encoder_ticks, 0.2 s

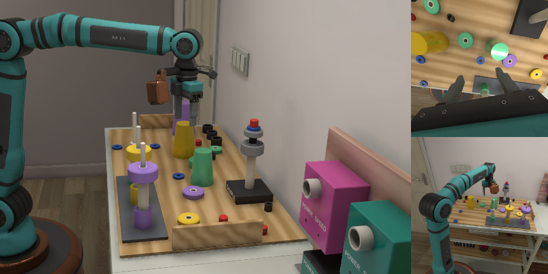R joints -10 3 90 -1 87 136, 684 107 1021, 0 -1 -100, 81 -58 1, 71. Base. Camera 1163 -1150 1436, -29 90 -33, 95 32 4
1935,2086,3068,2042,3037,3592,71,0,0,2048

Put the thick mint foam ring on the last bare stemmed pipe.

1882,2111,3094,2046,2984,3644,71,0,0,2048
